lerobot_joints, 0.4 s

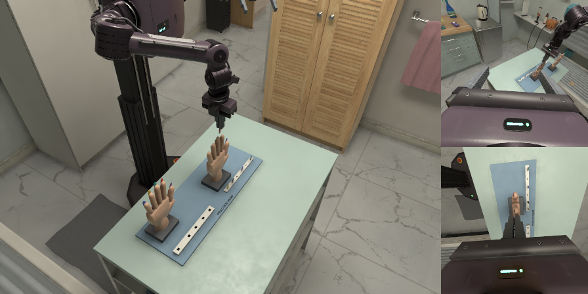R joints 115 41 -123 103 -67 16 -118, 487 -196 276, 0 6 -100, 100 -3 0, 2. L joints -37 67 71 143 -56 19 -82, 416 218 518, 64 -65 -41, -69 -72 5, 110. Torso joints 916. Base. Camera 968 -987 1107, -36 60 -71, 86 52 0
{"right_j1.pos": 115.2, "right_j2.pos": 41.2, "right_j3.pos": -123.4, "right_j4.pos": 103.2, "right_j5.pos": -66.9, "right_j6.pos": 16.1, "right_j7.pos": -118.2, "right_grip.pos": 2, "left_j1.pos": -37.2, "left_j2.pos": 66.9, "left_j3.pos": 70.7, "left_j4.pos": 142.7, "left_j5.pos": -55.7, "left_j6.pos": 18.6, "left_j7.pos": -82.4, "left_grip.pos": 100, "t1.pos": 915.9, "forward.pos": 0.0, "left.pos": 0.0, "turn_left.pos": 0.0}

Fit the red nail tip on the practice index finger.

{"right_j1.pos": 113.9, "right_j2.pos": 40.1, "right_j3.pos": -123.1, "right_j4.pos": 103.0, "right_j5.pos": -66.1, "right_j6.pos": 15.2, "right_j7.pos": -117.1, "right_grip.pos": 0, "left_j1.pos": -37.3, "left_j2.pos": 66.9, "left_j3.pos": 70.7, "left_j4.pos": 142.7, "left_j5.pos": -55.6, "left_j6.pos": 18.6, "left_j7.pos": -82.4, "left_grip.pos": 100, "t1.pos": 915.9, "forward.pos": 0.0, "left.pos": 0.1, "turn_left.pos": 0.0}
